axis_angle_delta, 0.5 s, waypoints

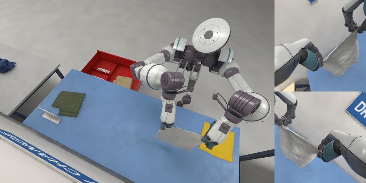R 858 -126 1305, 0 0 -100, 99 14 0, 0, tips 22 51 152, 31 69 154, 7 69 153. L 864 90 1302, 0 0 -100, -98 21 0, 0, tips 22 -51 151, 29 -70 154, 6 -68 152. Base. Camera 1148 -170 2011, -50 -21 -84, -36 93 -2

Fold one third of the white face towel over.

right position: 4.5 -0.5 -1.2; thumb: 0.2 2.2 -0.9; index: -0.2 -1.7 -0.7; middle: 0.0 -0.6 -0.3
left position: 4.6 -0.5 -1.2; thumb: 0.2 -1.8 -0.8; index: 0.0 1.4 -0.6; middle: 0.0 0.4 -0.2
base: 0.0 0.0 0.0
